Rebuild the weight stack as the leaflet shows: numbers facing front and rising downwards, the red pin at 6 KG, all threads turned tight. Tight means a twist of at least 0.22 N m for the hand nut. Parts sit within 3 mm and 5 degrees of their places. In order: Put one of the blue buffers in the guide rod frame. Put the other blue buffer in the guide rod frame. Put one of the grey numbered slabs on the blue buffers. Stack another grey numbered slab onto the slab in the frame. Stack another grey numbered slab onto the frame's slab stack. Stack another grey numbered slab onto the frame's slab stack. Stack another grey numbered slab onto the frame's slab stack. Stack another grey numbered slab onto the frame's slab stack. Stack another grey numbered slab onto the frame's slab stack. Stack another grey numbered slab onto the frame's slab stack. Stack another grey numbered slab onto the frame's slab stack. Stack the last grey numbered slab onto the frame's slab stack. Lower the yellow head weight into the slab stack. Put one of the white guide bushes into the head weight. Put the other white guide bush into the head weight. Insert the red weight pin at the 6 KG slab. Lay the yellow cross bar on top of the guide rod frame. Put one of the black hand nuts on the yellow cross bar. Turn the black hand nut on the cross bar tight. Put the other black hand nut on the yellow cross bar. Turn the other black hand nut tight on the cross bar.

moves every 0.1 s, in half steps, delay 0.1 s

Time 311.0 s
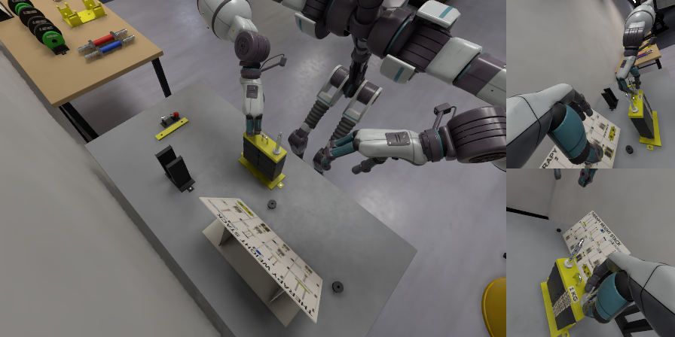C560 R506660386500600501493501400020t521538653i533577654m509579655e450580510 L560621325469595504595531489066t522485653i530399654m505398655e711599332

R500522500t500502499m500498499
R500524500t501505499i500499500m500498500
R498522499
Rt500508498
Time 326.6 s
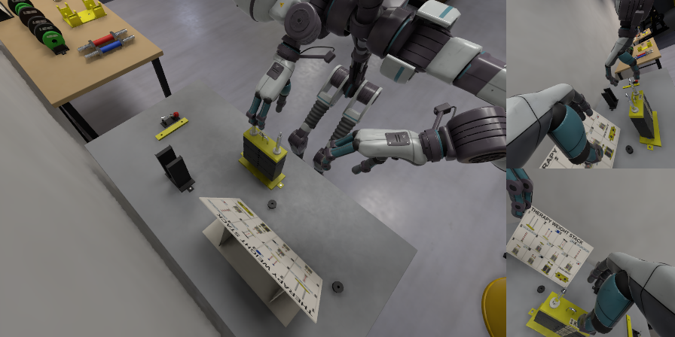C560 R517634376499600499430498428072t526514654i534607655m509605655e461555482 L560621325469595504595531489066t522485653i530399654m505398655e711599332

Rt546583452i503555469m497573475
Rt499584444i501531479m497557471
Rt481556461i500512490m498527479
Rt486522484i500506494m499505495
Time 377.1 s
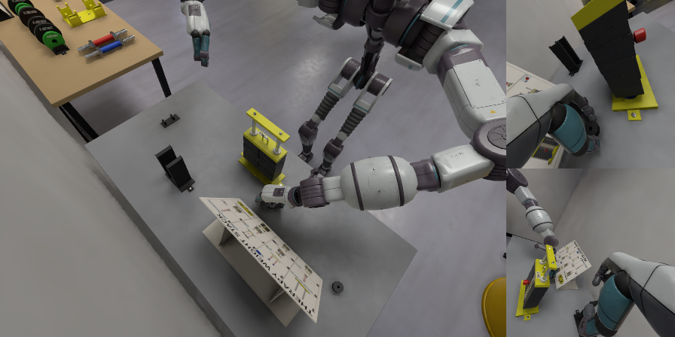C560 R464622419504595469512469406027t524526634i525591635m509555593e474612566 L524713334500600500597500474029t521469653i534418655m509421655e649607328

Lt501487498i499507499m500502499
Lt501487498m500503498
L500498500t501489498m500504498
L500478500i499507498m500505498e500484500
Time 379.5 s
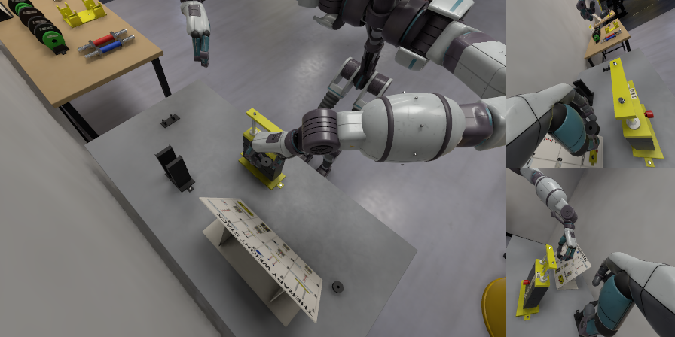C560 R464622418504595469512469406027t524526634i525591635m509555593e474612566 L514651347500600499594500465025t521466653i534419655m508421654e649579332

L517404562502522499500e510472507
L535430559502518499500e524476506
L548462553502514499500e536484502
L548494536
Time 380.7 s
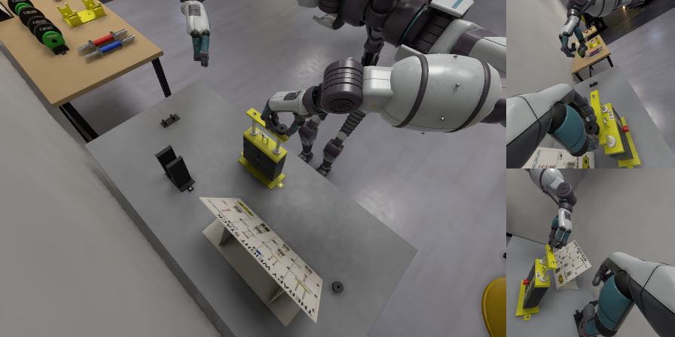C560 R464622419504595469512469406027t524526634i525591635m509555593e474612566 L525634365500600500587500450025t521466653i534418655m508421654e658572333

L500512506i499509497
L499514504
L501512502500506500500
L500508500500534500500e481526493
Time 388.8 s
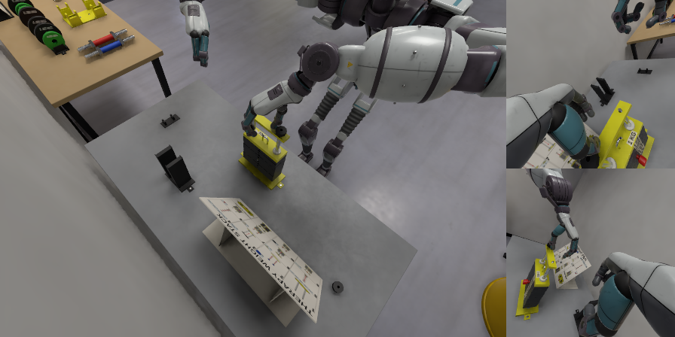C560 R464622419504595469512469406027t524526634i525591635m509555593e474612566 L514637369500600499597500526047t525471652i533404655m509403655e647561338

L534502466t498508500e542510492
L514504453t495505500e525514493
L489502455t493502500e503508497
L469502465t493498500e479504500
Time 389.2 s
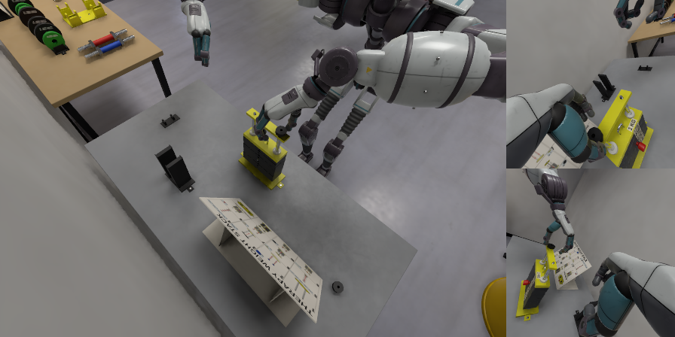C560 R465622418504595469512469406027t524526634i525591635m509555593e474612566 L521637363499600500596501526061t528486654i533404655m509403655e656563337

L458502483t494494500
L454500505t498491499
L462502527t502490500
L475500544t506491500
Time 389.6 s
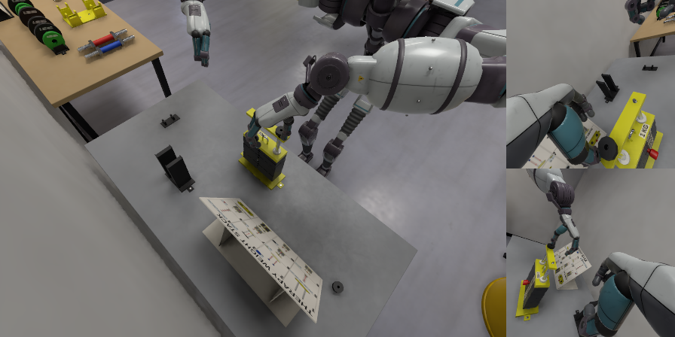C560 R465622418504595469512469406027t524526634i525591635m509555593e474612566 L514637358500600500597500526063t514487653i533404655m509403655e650564337

L498500552t511495501e484482511
R501498504500500500500 L522502550t512502501
L542502532t510508501
L552502506t504511501
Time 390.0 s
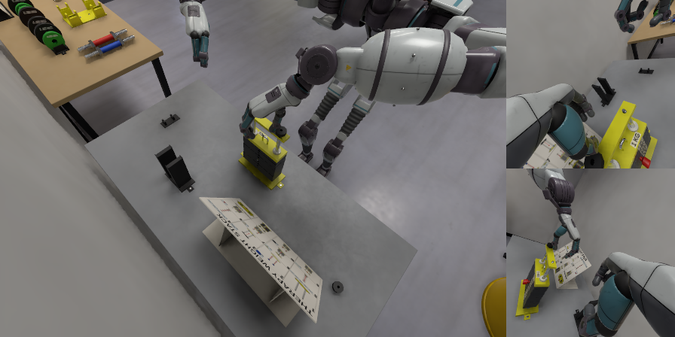C560 R464622419504595469512469406027t524526634i525591635m509555593e474612566 L512637367500600500597500525046t522470652i533404655m509403655e646561338

L546502479t500510501
L530502460t497507501e540508493
L508502454t494505500e522506496
L486502456t493501500e499506498
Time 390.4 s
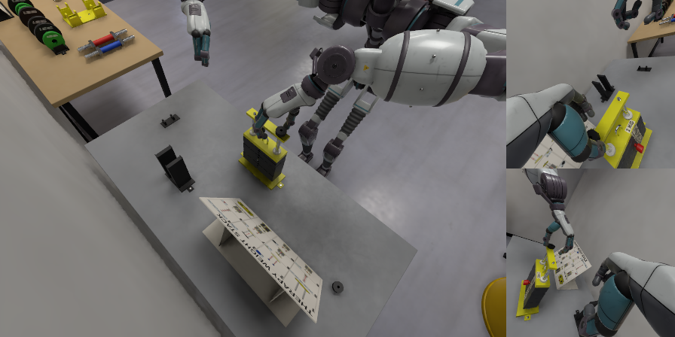C560 R465622418504595469512469406027t524526634i525591635m509555593e474612566 L521637365499600500596501526059t529483654i533404655m509403655e655562337

L467502470t493497500
L454500486t495494500
L455500509t498491500
L461502532t503490500
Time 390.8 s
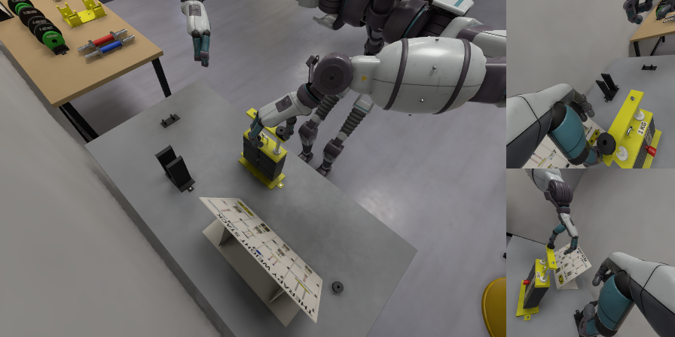C560 R465622418504595469512469406027t524526634i525591635m509555593e474612566 L516637358500600500597500526065t517489653i533404655m509403655e652564337

L479500545t507490500e470484511
L503500553t511495500e488480510
L528500546t512503501
L545502529t510510502
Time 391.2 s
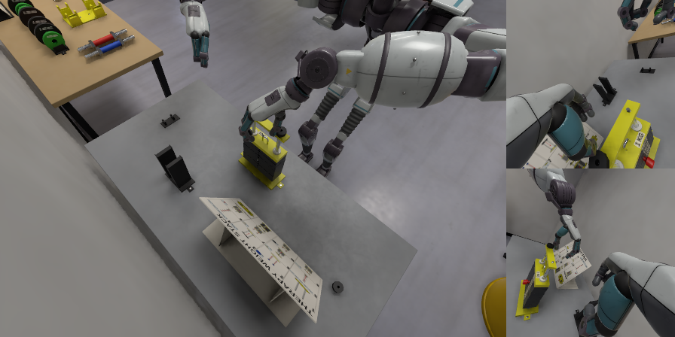C560 R464622418504595469512469406027t524526634i525591635m509555593e474612566 L511637365500600500597500525045t516469651i533404655m509403655e645561338

L550502500t504511502
L545502475t500510501
L539502475t497508500e543504496
L535500490t495504500
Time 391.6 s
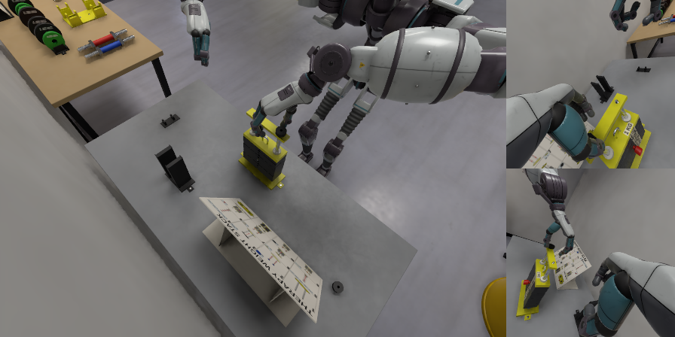C560 R465622419504595469512469406027t524526634i525591635m509555593e474612566 L520637367499600499596501526056t529480654i533404655m509403655e653562337

L524498506t495500500
Lt496498500
Lt497497500
L499502498
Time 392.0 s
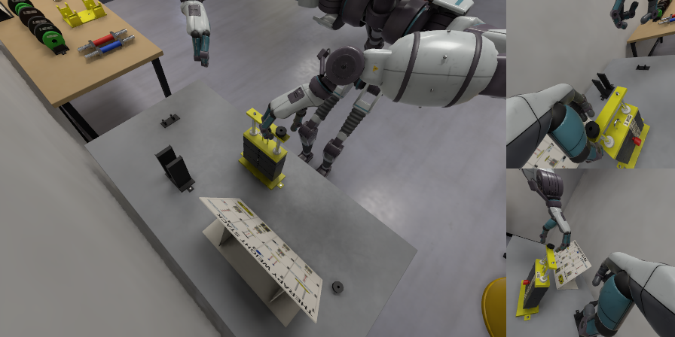C560 R465622419504595469512469406027t524526634i525591635m509555593e474612566 L525637366499600500596501526059t523483654i533404655m509403655e659562337

hold
Lt500499500
hold
L500502500
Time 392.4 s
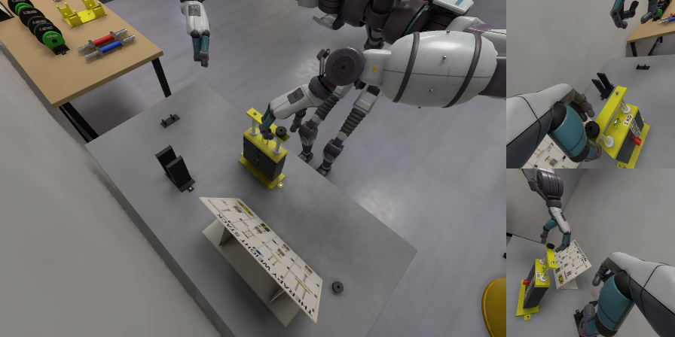C560 R464622418504595469512469406027t524526634i525591635m509555593e474612566 L525637366500600500597500526056t521481654i533404655m509403655e659562337

L498504499t500498500i500502500m500503500
Lt500495500i500505500m500505500
Lt500495500i500505500m500505500
Lt500495500i500505500m500505500
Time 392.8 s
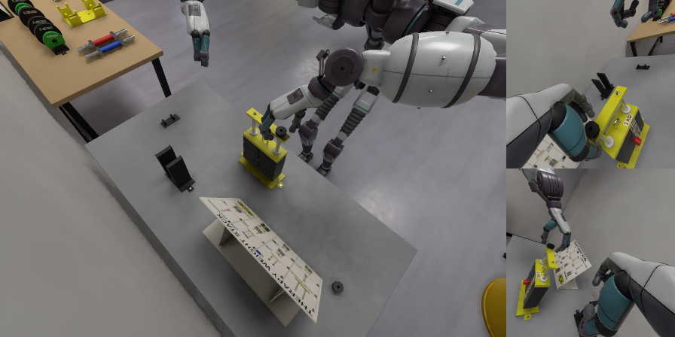C560 R464622418504595469512469406027t524526634i525591635m509555593e474612566 L525638365500600500597500526052t521479654i533406655m509406655e659563337

Lt500496500i500505500m500505500
Lt500496500i500505500m500505500
Lt500496500i500505500m500505500
Lt500495500i500505500m500505500
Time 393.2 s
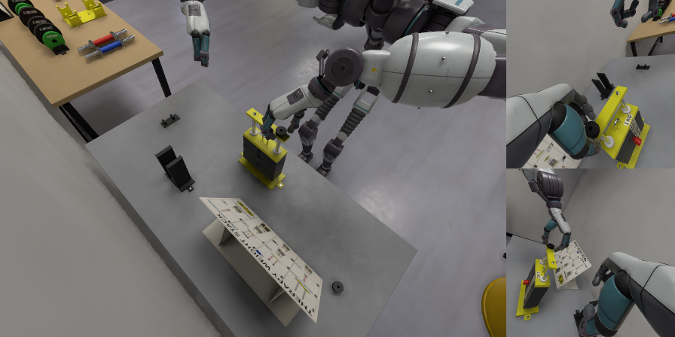C560 R465622418504595469512469406027t524526634i525591635m509555593e474612566 L525638365500600500597500526040t522473654i533412655m509412655e659563337

Lt500495500i500505500m500505500
Lt500495500i500505500m500505500
Lt500499500i500501500m500505500
Lm500505500
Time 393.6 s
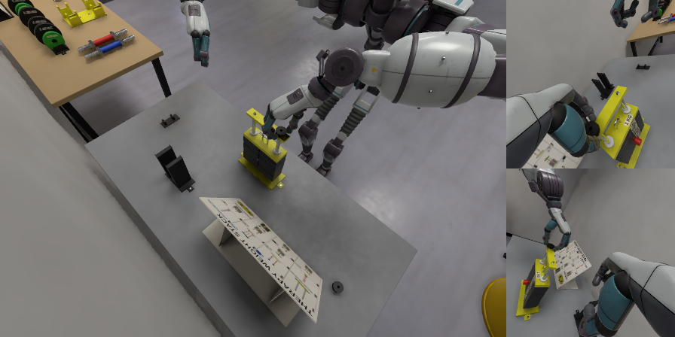C560 R464622418504595469512469406027t524526634i525591635m509555593e474612566 L525638365500600500597500526030t522469654i534417655m509419655e659563337

Lt500498499i500502499m500501499
Lt501485496i499508498m499505497
Lt502473492i499513496m499511495
Lt502470491i498514496m499513495
L500500500500506500500t502476494i499512497m500509497
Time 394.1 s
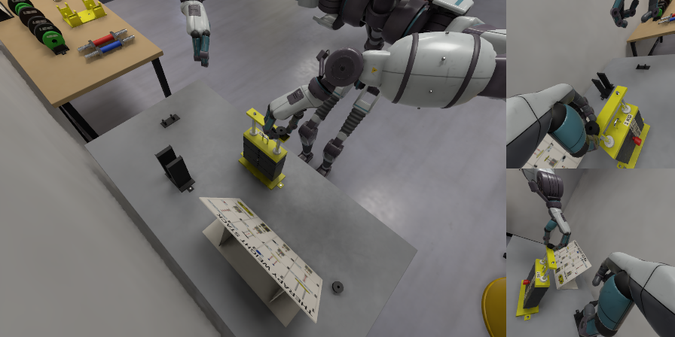C560 R465622418504595469512469406027t524526634i525591635m509555593e474612566 L525638365500600500597501526025t522466653i534419654m509422654e659563337

L498500501500530500500
L498500501502554499500
L499500502502566499500t501472491i497513496m500511495e506568476
L499500502502568499500t500470489i497515495m500513494
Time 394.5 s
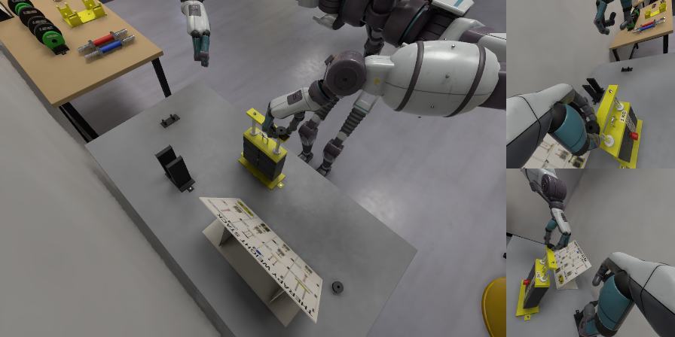C560 R465622418504595469512469406027t524526634i525591635m509555593e474612566 L525638365500600499600500500024t525465653i535419655m508423654e661567335

L499500504502568499500t499469489i497517495
L500500506502564499500t497469489
L500500506502544499500t495469489m500512495
hold
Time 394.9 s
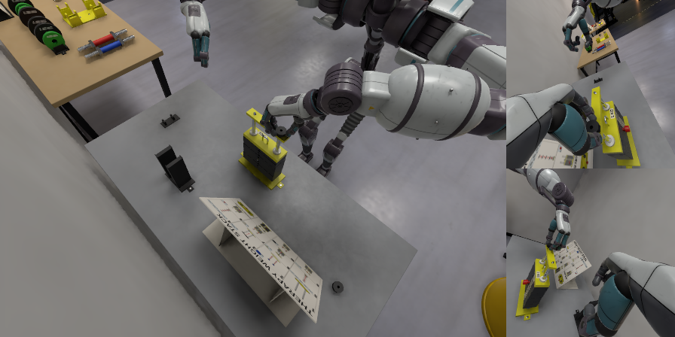C560 R464622418504595469512469406027t524526634i525591635m509555593e474612566 L525638365499600500590501456023t529465653i534419655m508424653e659581331

Lt492469488m500510495
hold
L502500508500506500500t491469488
L502500508499534498500
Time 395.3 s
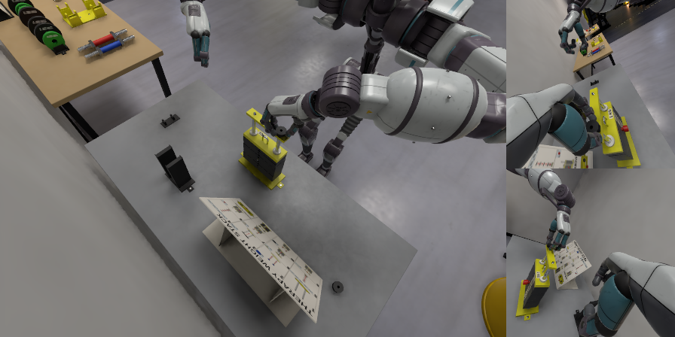C560 R464622418504595469512469406027t524526634i525591635m509555593e474612566 L525638365499600500588501453022t529465653i533419655m508425653e658583330

L502500508499564498500t490469489e451536495
L500500508499582498500e435538498
L502500508499586498500t489470489i498518494e424532503
L503500510499562498500e441520504
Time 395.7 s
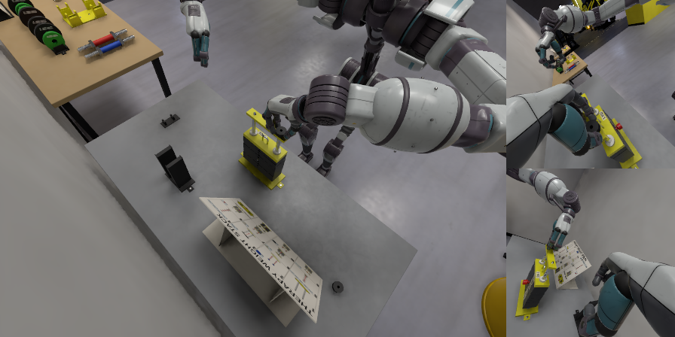C560 R464622418504595470512469406027t524526634i525591635m509555593e474612566 L525638365499600500560501420022t530464653i533418655m507424653e650589329

L505500509499528498500t485470489
hold
Lt484469488i499516495
Lt488473490i499513496m500510496
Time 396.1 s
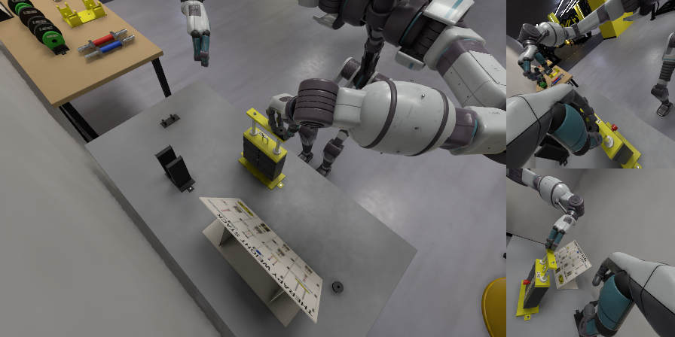C560 R465622418504595469512469406027t524526634i525591635m509555593e474612566 L525638366499600500544501410023t529465653i533420654m508423653e644592330

L499500502t494489497i499506498m500505498
Lt501500500i499500500m500501500
Lt500501500i499499500m500499500
Li500499500
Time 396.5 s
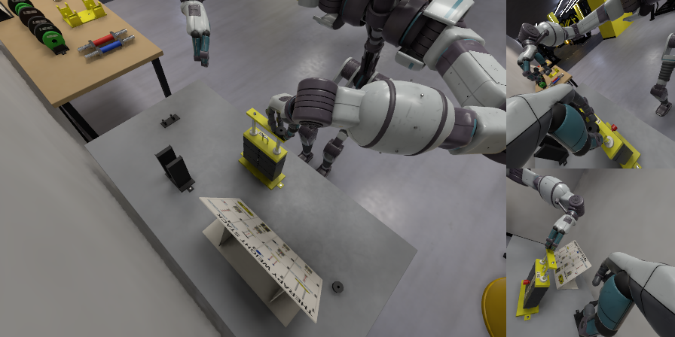C560 R465622418504595469512469406027t524526634i525591635m509555593e474612566 L525638366499600500544500410025t530467654i533419654m507422654e643592330

Lt499500500i500499500m500498500
Lt499501500i500497500m500497500
Lt497505500i500494500m501492500
Lt493509499i500491500m501489500
Lt492512499i500489500m501488500
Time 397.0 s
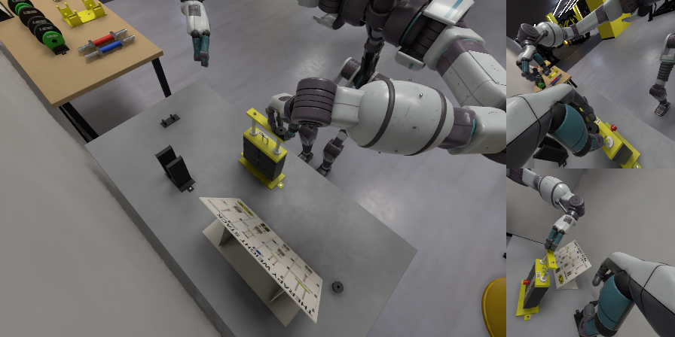C560 R465622418504595469512469406027t524526634i525591635m509555593e474612566 L525638366500600500543500410032t530469654i533416654m507418654e643592330

Li500491500m501490501
Lt498504500
hold
Lt499500500
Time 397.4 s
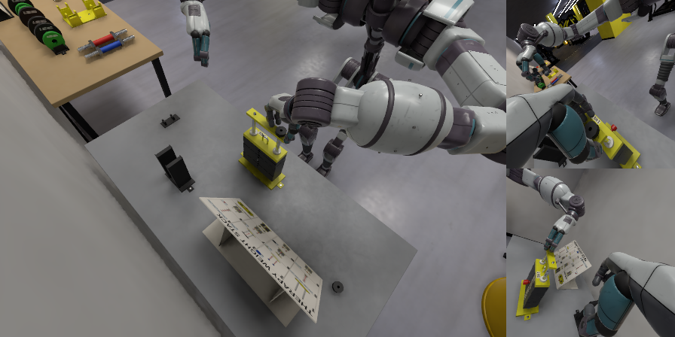C560 R464622418504595469512469406027t524526634i525591635m509555593e474612566 L525638366500600500543500410056t522481653i533404654m509404655e643592330

L500498500
L500478500
L499454498t500499500i500501500m500501500
L502444493e501474504
L508452485t501490500i500505500m500505499e507476504
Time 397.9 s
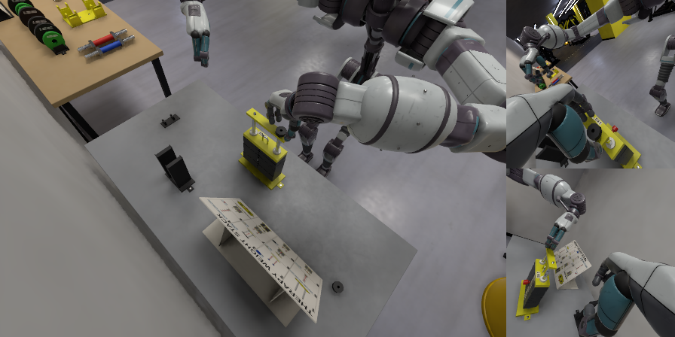C560 R464622418504595469512469406027t524526634i525591635m509555593e474612566 L525633366499600500543500410056t521480653i533404654m509404655e643590330

L519472464t500498500i500502500m500502500e518492499
L533498439t500494500i500503500m500504500e529510494
L542518413500496500500t499503500i501500500m500499500e545516491
L551534401500490500500m500499500e554520491
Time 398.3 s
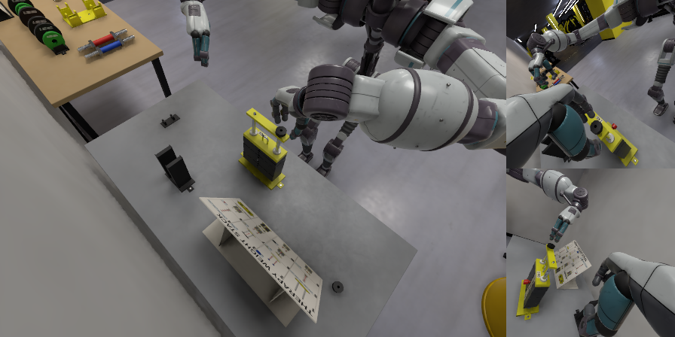C560 R464622419504595469512469406027t524526634i525591635m509555593e474612566 L529627358500600500543500410047t522475653i533407654m509407654e646588330

L554548397499478498500i500499500e566526492
L554550397499466498500e573522494
L553552400500458500500e578520497
L553556400500456500500e577526499
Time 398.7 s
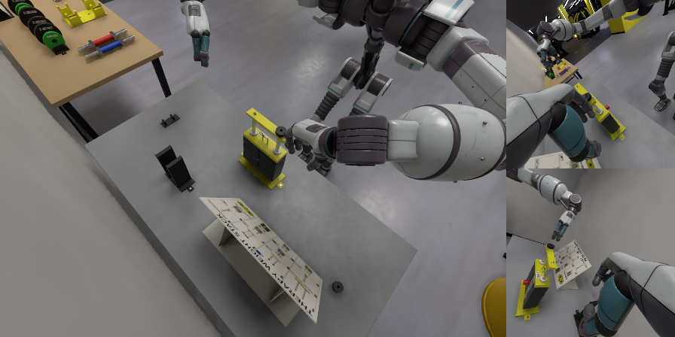C560 R464622418504595469512469406027t524526634i525591635m509555593e474612566 L540636336500600500556500417050t521478653i534407654m509407654e660593328

L551556401498456501500e573524502
L551558401498454501500e570518505
L552560402498452501500
L550562403498450501500
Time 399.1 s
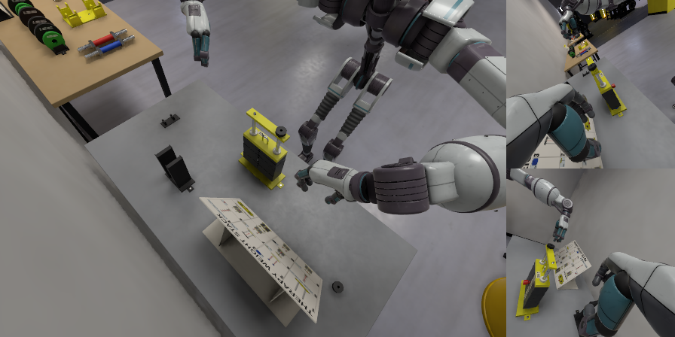C560 R464622418504595469512469406027t524526634i525591635m509555593e474612566 L551648315500600501580500441050t521478653i533407654m509407654e676598329

L550564405498450501500
L548564405498448501500e553514510
L548566405498448501500e542508509
L548564405498446501500
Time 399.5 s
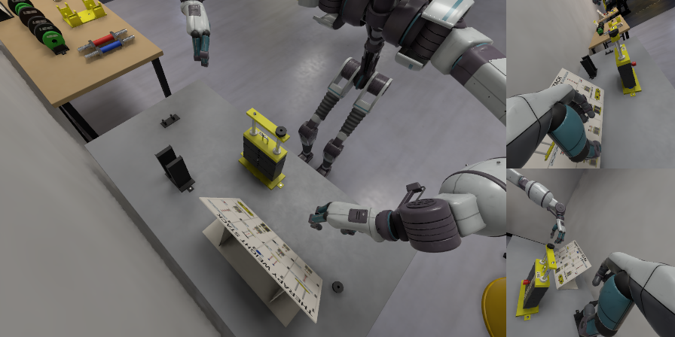C560 R465622418504595469512469406027t524526634i525591635m509555593e474612566 L562662294500600501597500475050t521478653i533407654m509407654e688603330

L546566406496444501500
L547574408496442499500
L545574410498440499500e516508504
L544576413498438501500e509504502
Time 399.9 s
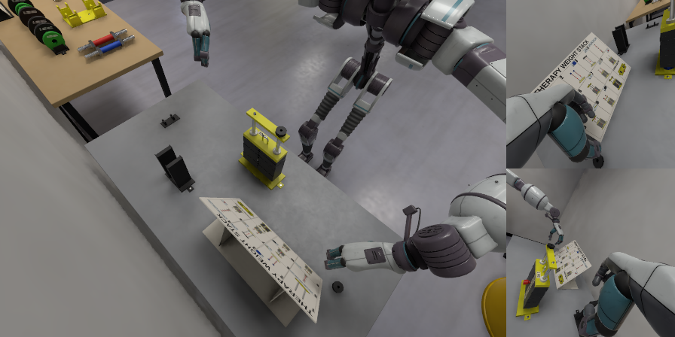C560 R465622418504595469512469406027t524526634i525591635m509555593e474612566 L573676274500600501599499516050t521478653i533407654m509407654e694606332

L539576423496438501500e500502500
L530574436496440499500
L519560457496450499500
L509550479496464499500
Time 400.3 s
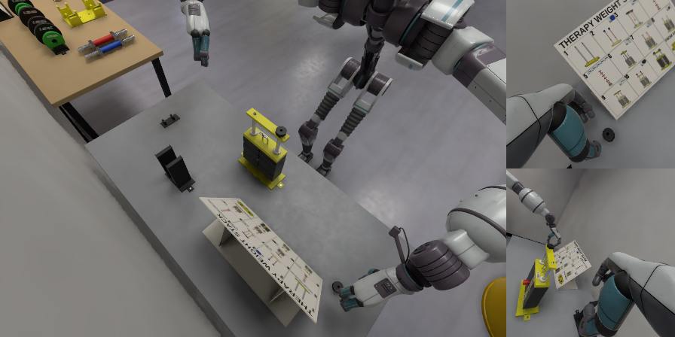C560 R465621418504595469512469406027t524526634i525591635m509555593e474611566 L582692257500600502582499558050t521478653i533407654m509407654e694607332

L500524492496480501500
hold
hold
hold
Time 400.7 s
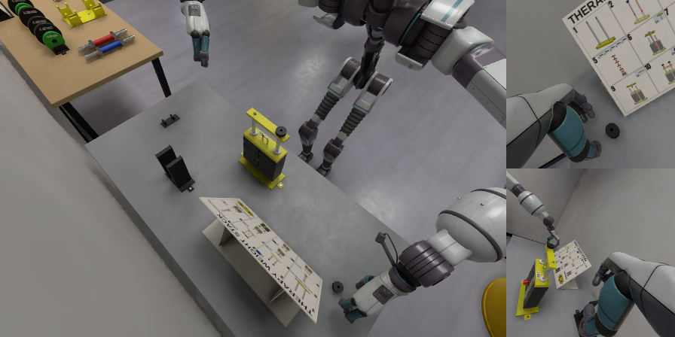C560 R464622418504595469512469406027t524526634i525591635m509555593e474612566 L583699254500600501570500571050t521478653i533407654m509407654e692608331

hold
hold
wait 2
L498500501
hold
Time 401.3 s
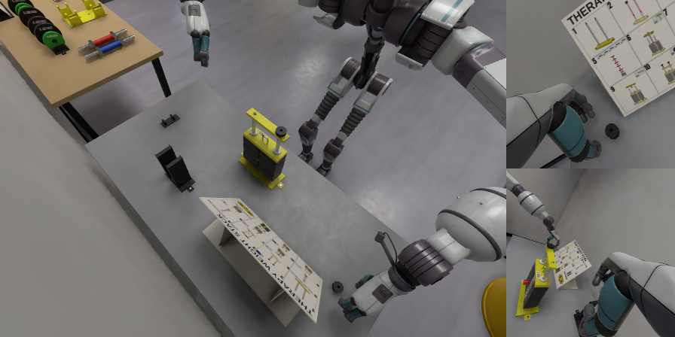C560 R464622418504595469512469406027t524526634i525591635m509555593e474612566 L583699254500600500571500571050t521478653i533407654m509407654e692608331

hold
hold
L485510514
L471522529
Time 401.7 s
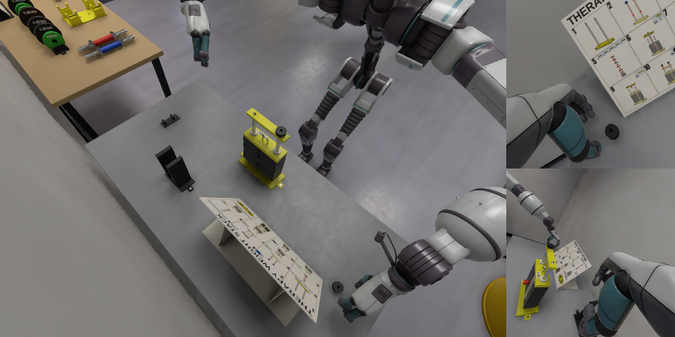C560 R464622418504595469512469406027t524526634i525591635m509555593e474612566 L582699254500600500571500571050t521478653i533407654m509407654e692608331

L471536529
L481544520e482510495
L489542511e482508495
L495536504e487508497
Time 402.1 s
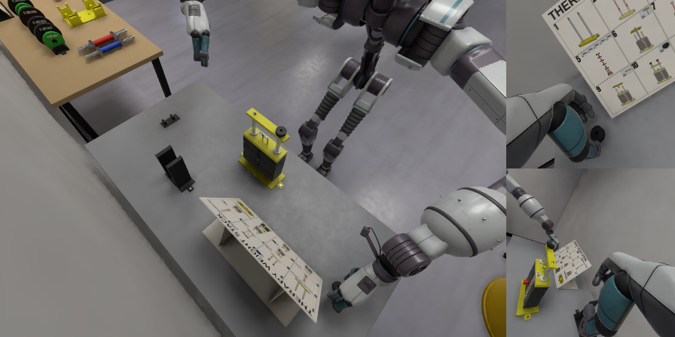C560 R464622419504595469512469406027t524526634i525591635m509555593e474612566 L577708260500600500571500571050t521478653i533407654m509407654e689610330

L498526501
L502524501
L502514499
hold
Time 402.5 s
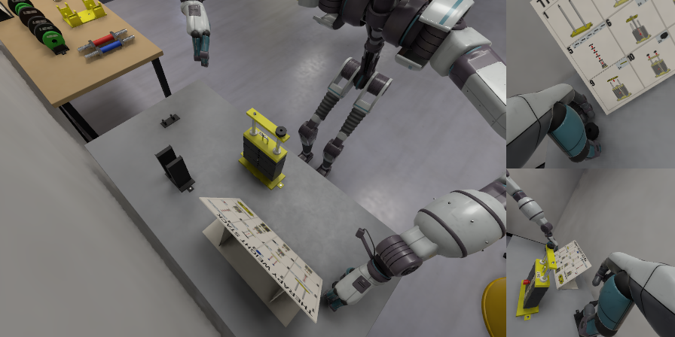C560 R465622418504595469512469406027t524526634i525591635m509555593e474612566 L576713260500600500571500571050t521478653i533407654m509407654e686612330

hold
Lt500498500i500501500m500501500
Lt500495500i500504500m500505500
hold
Lt500496500i500504500m500505500
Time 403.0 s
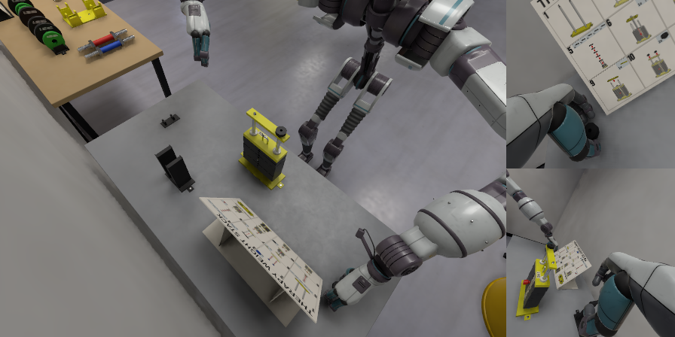C560 R464622419504595469512469406027t524526634i525591635m509555593e474612566 L576713260499600500571500571045t521475653i534409654m509410654e686612330

Lt500497500i500504500m500505500
Lt500497500i500504500m500505500
Lt500497500i500504500m500505500
Lt500496500i500505500m500505500
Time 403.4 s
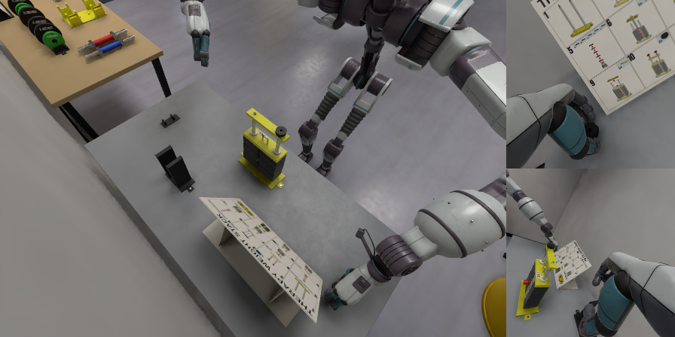C560 R464622419504595469512469406027t524526634i525591635m509555593e474612566 L576713260499600500571500571037t521471653i534413654m509416654e686612330

Lt500496500m500505500
Lt500496500i500505500m500505500
Lt500501500i500505500m500499500
Li500505500m500499500
